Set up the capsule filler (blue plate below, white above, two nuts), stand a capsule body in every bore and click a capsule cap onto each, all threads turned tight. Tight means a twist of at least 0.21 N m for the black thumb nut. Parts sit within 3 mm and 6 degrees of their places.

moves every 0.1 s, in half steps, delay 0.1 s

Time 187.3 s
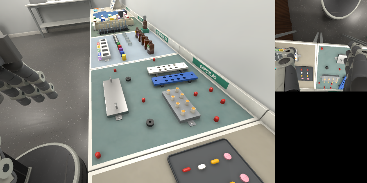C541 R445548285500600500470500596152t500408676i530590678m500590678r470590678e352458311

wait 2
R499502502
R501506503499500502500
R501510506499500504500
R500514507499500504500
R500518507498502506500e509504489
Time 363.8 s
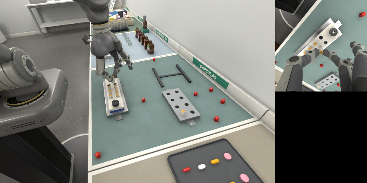C541 R466577368501600500551500586007t500483675i530595677m500514678r470596676e419469290

R484518509
hold
hold
R502500501
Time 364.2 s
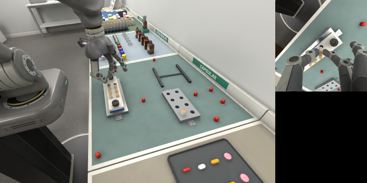C541 R461580370500600500551500586007t500483675i530595677m500514678r470596676e420469291

hold
R501504503
R502508504
R502514501
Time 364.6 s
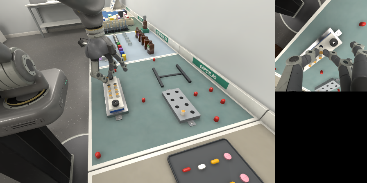C541 R461581370500600500551500586007t500483675i530595677m500514678r470596676e421469291

R500520500
R500518500
R500514500
R499510497
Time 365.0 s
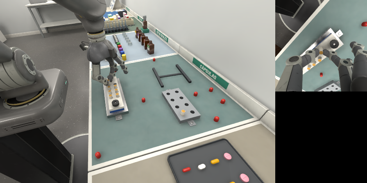C541 R461584371500600500551500586007t500483675i530595677m500514678r470596676e423468293

R499508497
R500504500
hold
R500500500
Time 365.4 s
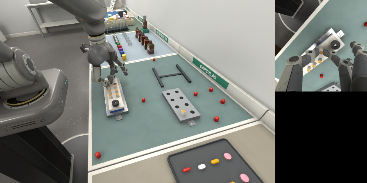C541 R461586370500600500551500586007t500483675i530595677m500514678r470596676e423468293

hold
Rt500506498m500490496r500499500
Rt500502500m500497499
Rt500499500m500501500r500501500
Rt500498500m500502500r500501500
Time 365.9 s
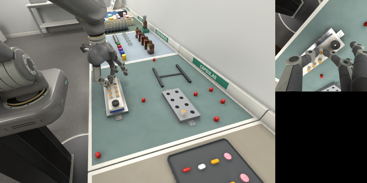C541 R461586370500600500551500586008t500483676i530595677m500514678r470595676e423468293

R500498500t500497500m500503500
R500494500t500496500m500504500
R503488499t500495500i500515492m500505500r500514492
R512476493i500519489r500517490
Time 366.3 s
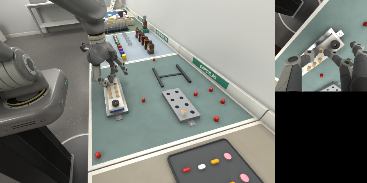C541 R461585370500600500550500586015t500479676i530595676m500518678r470596676e423468293

R527470484i500519489r500520487
R553480468i500516489r500515489
R579494454i500512491r500512491
R589500449
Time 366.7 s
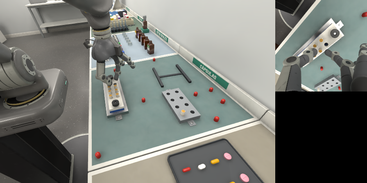C541 R470581365500600501551500586021t500476676i530619662m500521678r470618662e421469290

R588500451i500504496r500504497
R587500449i500503497
R588500448i500503497r500501499
R589500449i500505496e534520492
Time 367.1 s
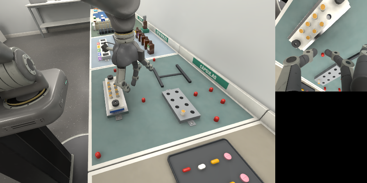C541 R490581354499600501551500586021t500476676i530621660m500521678r470624658e426472288

R589500449e537524491
R589500449i500503497e537524496
R587500449e538526497
R588500451e540526498
